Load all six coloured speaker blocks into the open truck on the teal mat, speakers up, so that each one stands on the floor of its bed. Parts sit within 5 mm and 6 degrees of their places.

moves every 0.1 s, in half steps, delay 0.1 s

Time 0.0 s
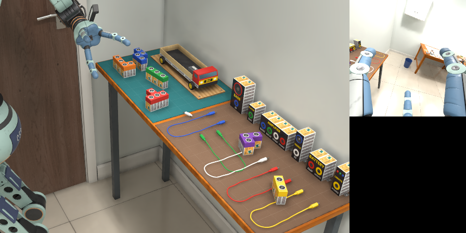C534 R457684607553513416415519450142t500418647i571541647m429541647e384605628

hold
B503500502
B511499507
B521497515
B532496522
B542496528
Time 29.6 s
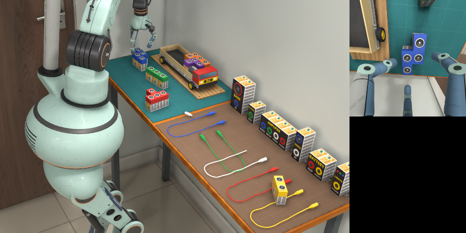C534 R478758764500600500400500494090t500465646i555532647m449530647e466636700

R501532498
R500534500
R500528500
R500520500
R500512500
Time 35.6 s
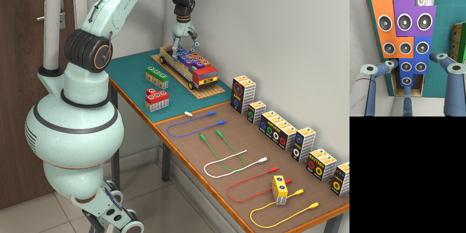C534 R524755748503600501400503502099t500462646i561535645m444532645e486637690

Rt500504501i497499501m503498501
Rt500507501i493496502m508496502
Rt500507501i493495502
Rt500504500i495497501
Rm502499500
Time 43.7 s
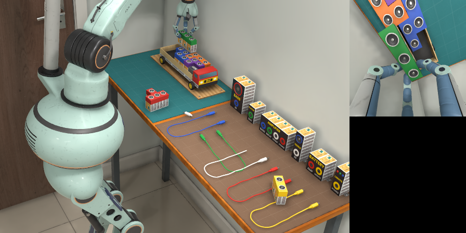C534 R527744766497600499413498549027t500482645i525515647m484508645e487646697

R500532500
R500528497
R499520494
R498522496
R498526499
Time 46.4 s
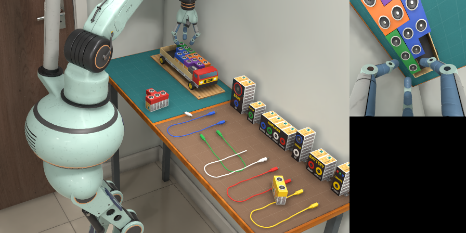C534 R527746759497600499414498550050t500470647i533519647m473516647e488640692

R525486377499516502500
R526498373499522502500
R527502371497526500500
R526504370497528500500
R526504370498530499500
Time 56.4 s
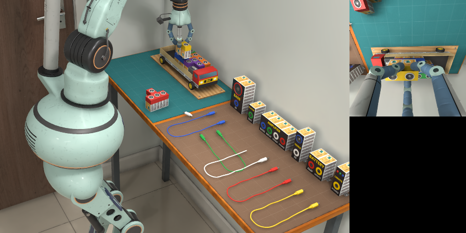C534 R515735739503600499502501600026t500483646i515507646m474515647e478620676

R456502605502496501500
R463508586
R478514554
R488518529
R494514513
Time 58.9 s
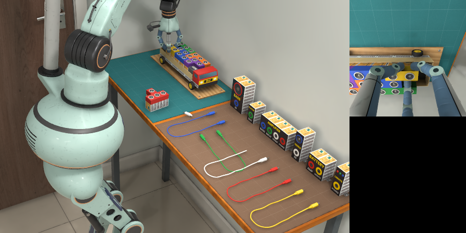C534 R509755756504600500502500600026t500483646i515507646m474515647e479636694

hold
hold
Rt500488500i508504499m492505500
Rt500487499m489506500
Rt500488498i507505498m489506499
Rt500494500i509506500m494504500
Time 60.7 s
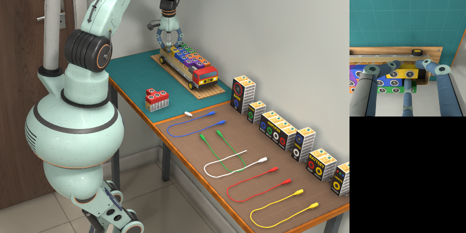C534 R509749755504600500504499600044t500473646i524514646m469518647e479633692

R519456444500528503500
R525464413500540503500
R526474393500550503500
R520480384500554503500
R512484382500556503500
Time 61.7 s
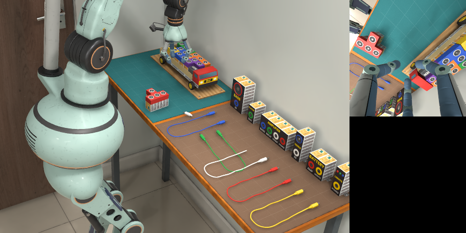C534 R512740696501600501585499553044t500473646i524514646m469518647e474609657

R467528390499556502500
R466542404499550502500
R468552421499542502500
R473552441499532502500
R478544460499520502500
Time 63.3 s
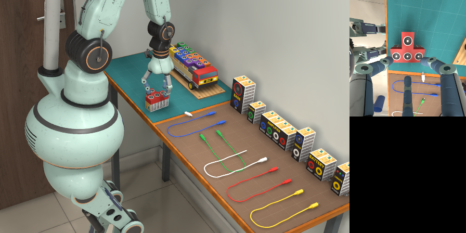C534 R501756671500600500599500511069t500445648i542524649m478512649e478610654

Ri516509498m508495498
hold
hold
hold
R500506500
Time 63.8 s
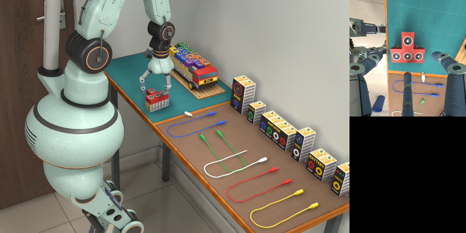C534 R501756671500600500599500511083t500433646i557533647m486508647e478610654

R500512500500502500500
R500518500
R500524500500502500500
R500528500
R500530500
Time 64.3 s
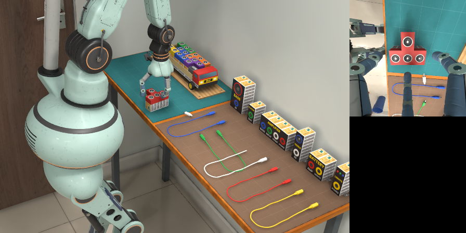C534 R501761671500600500600500509083t500433646i557533647m486508647e483613657

R500526500
R500518500
R500510500
hold
hold
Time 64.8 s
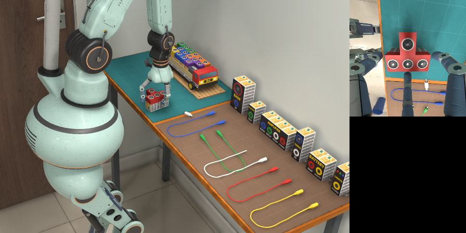C534 R501765671500600500600500510083t500433646i557533647m486508647e487616660

Rt500513501i491495500m508495499
Rt500515500i489494500m510495497
Ri490494500
Ri494497500
Rt500505500i494496499
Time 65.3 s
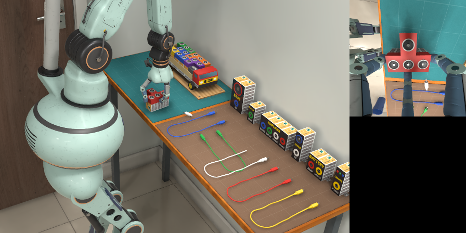C534 R501765671500600500600500510062t500445647i549529647m495503644e487616660

Rt500506500i491493499m502498500
Rt500508500i490491499m503497499
Rt500509500i489489499m504497499
Rt500511499i488487498m506496497
Rt500512499i487485498m506496496
hold
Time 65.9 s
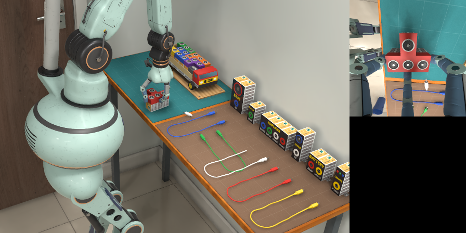C534 R501765671500600500600500510060t500446647i547528646m496502645e487616660

hold
R500476500
R503448505500498500500
R515430527500484500500
R529428551500466500500
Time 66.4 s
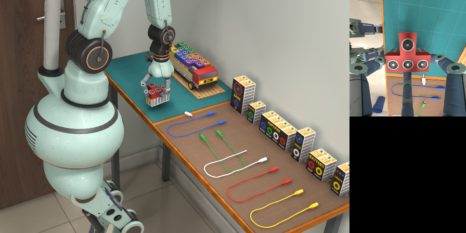C534 R503754675500600500598500518060t500446646i548527646m496501644e478610655

R538442565500448500500
R543458572500434500500
R543472572500428500500
R543478572500428500500
R541484571500428500500
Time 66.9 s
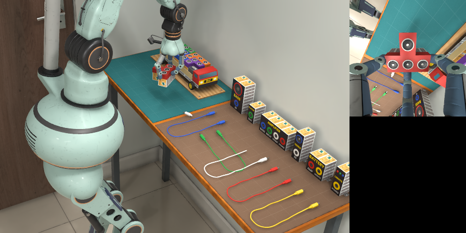C534 R515744694500600500569500573060t500446646i548527646m496501644e477610657

R540484572500428500500
R536484577501428498500
R531484578501428498500
R522484579501428498500
R518484580501428498500
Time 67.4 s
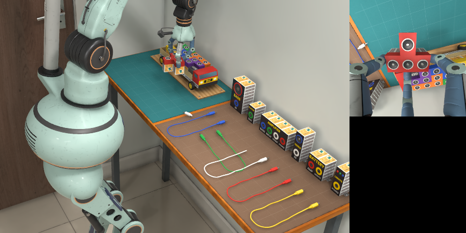C534 R523740713499600500514500599060t500446646i548527646m496501644e481616666

R511484583501428498500
R504484582501428498500
R496482583503428500500
R490484581503428500500
R484484582501428498500
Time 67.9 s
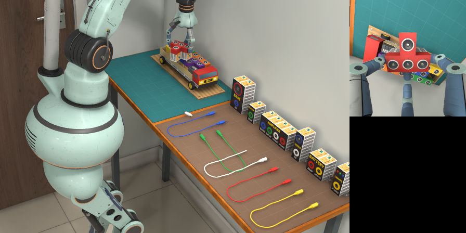C534 R523736738499600501442499581060t500446646i548527646m496501644e482623676

R478484582501428498500
R474486579501428498500
R471488579501428498500
R470490581501428498500
R467494584503430500500
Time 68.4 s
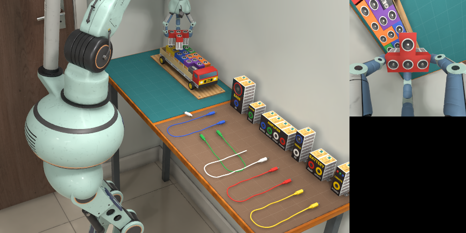C534 R516733760499600501403499526060t500446646i548527646m496501644e480630688

R467506584503442500500
R472520575501460498500
R482528549501478498500
R491530524
R498520506
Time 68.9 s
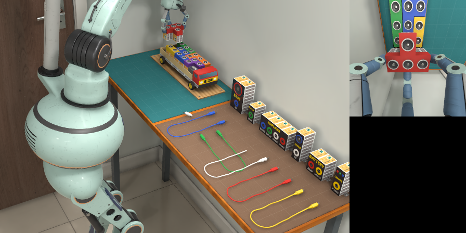C534 R510739774499600501400499500060t500446646i548527646m496501644e479642699

R500508500502500501500
hold
hold
hold
R499504502498502499500
R496508502497504498500
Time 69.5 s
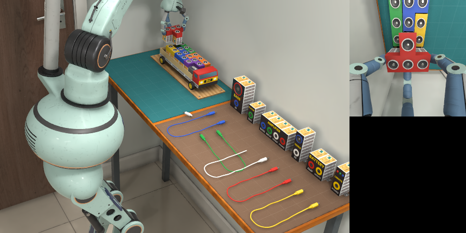C534 R510739774499600501400499501060t500446646i548527646m496501644e479642699

R496510502497504498500
R499508502
R500512500
R501518498
hold
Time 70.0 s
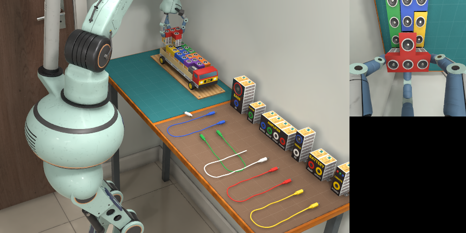C534 R510743774500600500400500502060t500446646i548527646m496501644e479644701

R500504500
hold
hold
R502516501497500500500
R500530503
R502530501
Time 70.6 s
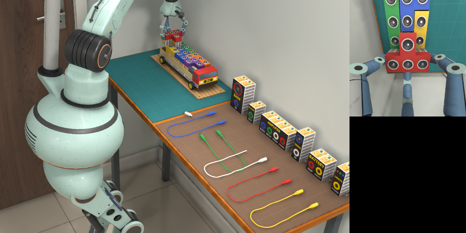C534 R510747774499600499400499502060t500446646i548527646m496501644e479647702

R500522500
R501522498
R500526500
R500526500
R500520500
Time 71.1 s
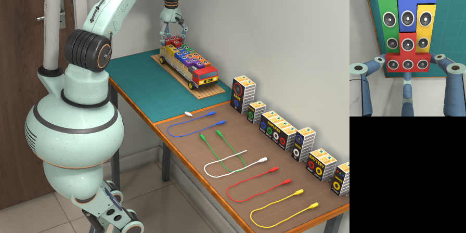C534 R510754774500600499400500502060t500446646i548527646m496501644e480650704

R500514500
R500510500
hold
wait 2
Rt500485499i510506500m492504502
Rt500482498i513508499m490506502
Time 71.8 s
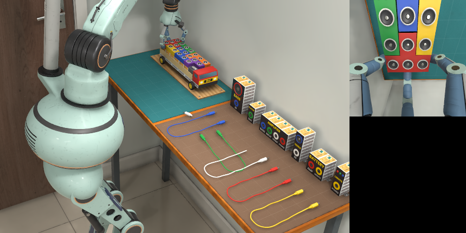C534 R510756774499600499400500502061t500445647i548527646m495502644e480651704

Rt500479497i516509498m490506502
Rt500491499i508505499m495503502
Rt500504501i499499500m501500500
Rt500509502i494497501m503499500
Rt500509502i494497501
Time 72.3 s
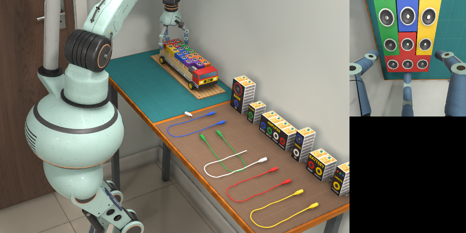C534 R510756774500600499400500502084t500432646i559533646m488506646e480651704

hold
hold
R500474500t500510500i491495500m485509502
R498446499t500498500i502501501m454527501
R496422492t500493500i505503500m452528500
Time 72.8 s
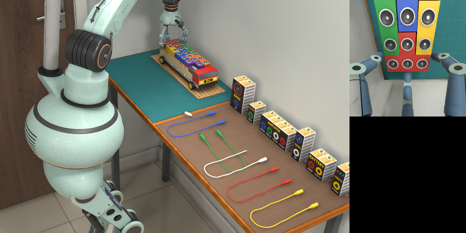C534 R510750774500600499400500502081t500441647i552530647m477513649e480648703

R492414481
R479424456
R467446428m494503498
R461462413
R459474409
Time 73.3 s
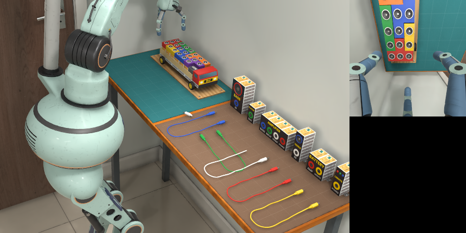C534 R505733763500600499400500502121t500431647i559534646m441534647e474628689

R460482415
R465484424
R475488445
R485494468
R493498487
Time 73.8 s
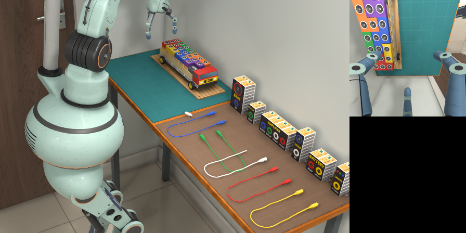C534 R496728743500600499400500502121t500431647i559534646m440534647e469616676

hold
hold
hold
hold
hold
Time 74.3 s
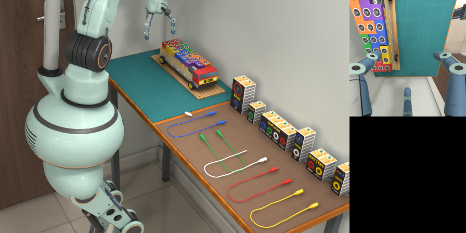C534 R495728743500600499400500502121t500431647i559534646m440534647e469616676

hold
hold
hold
hold
hold
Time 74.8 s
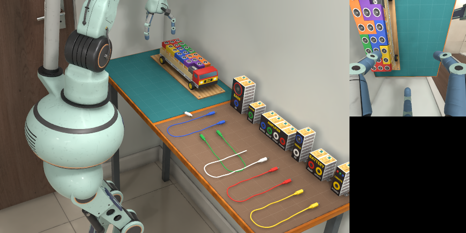C534 R495728743500600499400500502121t500431647i559534646m440534647e469616676

done
